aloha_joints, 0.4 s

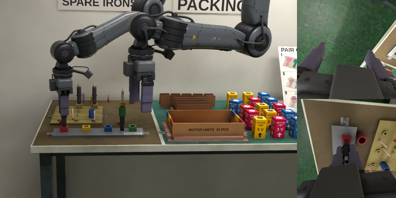R joints 27 -9 -12 46 9 -73 5, 543 -107 84, 0 0 -100, 2 -100 0, 17. L joints -7 -5 8 110 -18 -102 9, 383 254 205, 0 0 -100, 0 -100 0, 94. Torso joints 648. Base. Camera 736 1310 528, -32 -91 -27, -94 33 3
[-0.128, -0.083, 0.137, 1.912, -0.309, -1.783, 0.155, 1.00, 0.463, -0.158, -0.215, 0.795, 0.161, -1.278, 0.090, 0.18, 0.648, 0.000, 0.000, 0.000]

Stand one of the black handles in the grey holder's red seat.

[-0.128, -0.083, 0.137, 1.912, -0.309, -1.783, 0.155, 1.00, 0.462, -0.158, -0.216, 0.794, 0.161, -1.276, 0.090, 0.35, 0.648, 0.000, 0.000, 0.000]
